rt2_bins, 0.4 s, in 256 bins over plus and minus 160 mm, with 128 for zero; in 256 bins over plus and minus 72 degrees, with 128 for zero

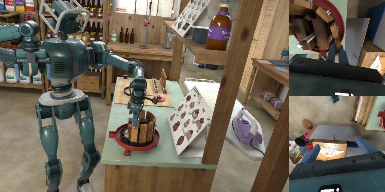R 372 -239 409, 0 0 -100, 26 97 0, 110. L 608 166 194, 0 -1 -100, 69 -73 0, 11. Base. Camera 1439 -410 798, -73 54 -41, 56 82 9

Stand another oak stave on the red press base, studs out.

0 128 128 128 128 128 128 0 124 129 125 128 127 128 255 128 128 128
